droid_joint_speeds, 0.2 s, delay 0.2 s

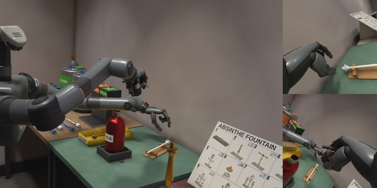R joints 82 73 -51 109 108 -41 0, 601 -42 364, 25 43 -87, 46 74 50, 42, tips 17 17 124, 26 75 125, 6 76 125, -15 69 121. L joints 50 43 -37 71 60 -27 9, 816 210 102, 44 -31 -84, -82 24 -52, 21, tips 17 -20 124, 26 -72 125, 6 -44 75, -13 -41 66. Torso joints 491. Base. Camera 377 -1412 681, 18 96 -24, 98 -16 7

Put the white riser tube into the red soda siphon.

[0.00, 0.00, 0.00, 0.01, 0.00, 0.00, 0.01, 0.72, 0.000, 0.000, 0.000, 0.000, 0.000, 0.000, 0.000, 0.000, 0.000, 0.000, 0.000, 0.000, 0.02, -0.18, -0.07, -0.24, -0.01, 0.15, -0.10, 0.83, 0.000, -0.001, 0.000, 0.002, 0.005, 0.000, 0.000, 0.006, 0.004, 0.001, 0.000, 0.005, 0.000, 0.000, 0.000, 0.00]
